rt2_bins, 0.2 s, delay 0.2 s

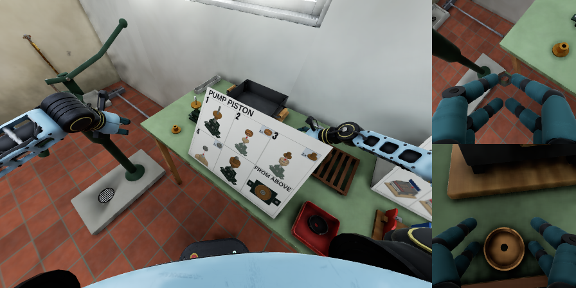R 522 -398 829, 54 40 -74, 59 -81 0, 69, tips 19 -43 131, 19 43 131, -19 43 131, -19 -43 131. L 543 305 969, 58 8 -81, -12 -98 -18, 13, tips 19 16 131, 19 -14 131, -19 -9 129, -19 9 129. Base. Camera 125 -8 1375, 60 -6 -80, -10 -99 0

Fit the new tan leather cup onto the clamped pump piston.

0 128 128 128 128 128 128 139 128 131 128 128 125 128 128 125 128 128 130 128 128 128 128 128 128 128 255 128 128 128 128 128 128 128 128 128 128 128 128 128 128 128
